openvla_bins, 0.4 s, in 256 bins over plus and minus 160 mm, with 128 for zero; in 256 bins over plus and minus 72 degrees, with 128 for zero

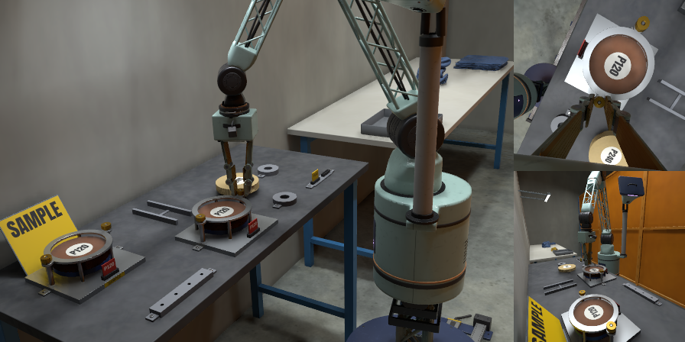R -51 50 1708, 6 93 37, -97 -3 23, 27. Base. Camera 1619, -6 -93 -36

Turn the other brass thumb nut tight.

128 128 128 132 187 151 17 128 128 128
